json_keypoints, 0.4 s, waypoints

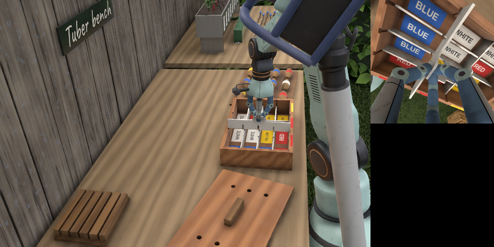R 242 -241 126, 3 3 -100, 19 -98 -2, 0, tips 0 -9 146, 5 5 144, -5 5 145. Base. Camera -81 975 846, 39 -77 -50, -91 -40 -9
{"arm": {"points": [237.9, -244.2, 245.9, 240.0, -231.0, 126.2, 243.7, -250.6, 125.8], "thumb": [0.0, -9.1, 145.9], "index": [5.3, 5.0, 144.3], "middle": [-5.1, 4.9, 144.5]}, "base": [0.0, 0.0, 0.000]}

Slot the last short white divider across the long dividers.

{"arm": {"points": [241.4, -243.5, 232.5, 238.3, -221.3, 112.9, 245.8, -260.7, 112.2], "thumb": [0.0, 13.6, 131.5], "index": [-17.5, -10.3, 124.4], "middle": [17.8, -10.3, 125.5]}, "base": [-0.1, -0.1, 0.000]}
